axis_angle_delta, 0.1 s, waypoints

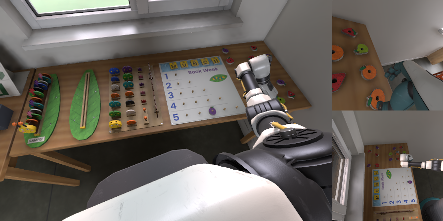R 294 -651 817, 0 0 -100, -87 -50 0, 58, tips 15 10 124, 24 83 125, 6 83 125, -10 40 66, -22 39 59. Base. Camera 56 -30 1497, 46 -18 -87, -36 -93 0

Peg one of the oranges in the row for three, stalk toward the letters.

position: 0.2 0.2 -0.4; gripper: 5.8; thumb: 0.0 0.0 0.0; index: 0.0 0.0 0.0; middle: 0.0 0.0 0.0; ring: 0.0 0.0 -0.1; little: 0.0 0.0 0.0
base: 0.0 0.1 0.0
